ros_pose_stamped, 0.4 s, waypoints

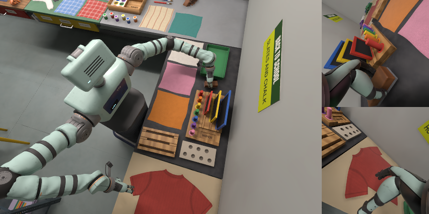R 345 -363 173, -12 0 -99, 99 0 -12, 81, tips 13 -10 103, 18 89 104, 3 90 105. L 511 469 43, 25 12 -96, -46 89 0, 36, tips 13 -13 105, 17 -61 105, 3 -62 106. Base. Camera 515 -165 1049, -22 29 -93, 88 48 -6
right_pose: {position: {x: 0.3452, y: -0.3632, z: 0.1730}, orientation: {x: -0.705, y: -0.706, z: 0.044, w: 0.043}}
right_gripper: {position: 0.0806}
right_thumb: {thumb_x: 0.0126, thumb_y: -0.0103, thumb_z: 0.1033}
right_index: {index_x: 0.0178, index_y: 0.0890, index_z: 0.1043}
right_middle: {middle_x: 0.0034, middle_y: 0.0896, middle_z: 0.1053}
left_pose: {position: {x: 0.5109, y: 0.4694, z: 0.0425}, orientation: {x: -0.232, y: 0.963, z: 0.031, w: 0.136}}
left_gripper: {position: 0.0363}
left_thumb: {thumb_x: 0.0132, thumb_y: -0.0125, thumb_z: 0.1047}
left_index: {index_x: 0.0174, index_y: -0.0613, index_z: 0.1054}
left_middle: {middle_x: 0.0033, middle_y: -0.0616, middle_z: 0.1057}
base: {forward: 0.0000, left: 0.0000, turn_left: 0.000}

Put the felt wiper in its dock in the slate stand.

right_pose: {position: {x: 0.3451, y: -0.3634, z: 0.1730}, orientation: {x: -0.705, y: -0.706, z: 0.043, w: 0.043}}
left_pose: {position: {x: 0.5107, y: 0.4682, z: 0.1981}, orientation: {x: -0.214, y: 0.967, z: 0.031, w: 0.136}}
left_gripper: {position: 0.0214}
left_thumb: {thumb_x: 0.0136, thumb_y: -0.0385, thumb_z: 0.0987}
left_index: {index_x: 0.0169, index_y: -0.0446, index_z: 0.1012}
left_middle: {middle_x: 0.0036, middle_y: -0.0523, middle_z: 0.1032}
base: {forward: 0.0000, left: 0.0000, turn_left: 0.001}
